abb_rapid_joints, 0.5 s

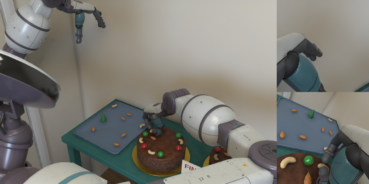R joints 119 41 -97 103 90 -43 -4, 735 -8 924, 2 5 -100, 43 90 5, 2, tips 24 42 133, 27 73 135, 9 55 82. L joints 103 47 -27 101 56 -98 22, 790 345 1289, 22 -1 -98, -97 12 -22, 119, tips 22 14 152, 30 -130 154, 6 -130 154. Torso joints 406. Camera -131 -520 1726, 71 48 -52, 55 -84 -2
T_ROB_R: MoveAbsJ [118.7,41.3,-96.7,102.9,90.1,-43.1,-3.9], vmax, fine, tool0;
T_ROB_R: g_MoveTo 1.8;
T_ROB_R: Set_thumb [23.9,41.5,133.0];
T_ROB_R: Set_index [27.0,72.8,135.0];
T_ROB_R: Set_middle [9.0,54.6,81.6];
T_ROB_L: MoveAbsJ [102.6,47.4,-26.8,101.1,56.5,-97.6,22.0], vmax, fine, tool0;
T_ROB_L: g_MoveTo 119.0;
T_ROB_L: Set_thumb [21.5,13.7,151.9];
T_ROB_L: Set_index [29.9,-129.7,153.6];
T_ROB_L: Set_middle [5.8,-130.2,154.5];
Set_torso [405.5];

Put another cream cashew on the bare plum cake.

T_ROB_R: MoveAbsJ [119.0,41.3,-96.4,102.9,90.4,-43.5,-3.9], vmax, fine, tool0;
T_ROB_R: g_MoveTo 6.1;
T_ROB_R: Set_thumb [23.9,39.4,133.0];
T_ROB_R: Set_index [26.1,76.8,134.9];
T_ROB_R: Set_middle [8.5,54.0,91.5];
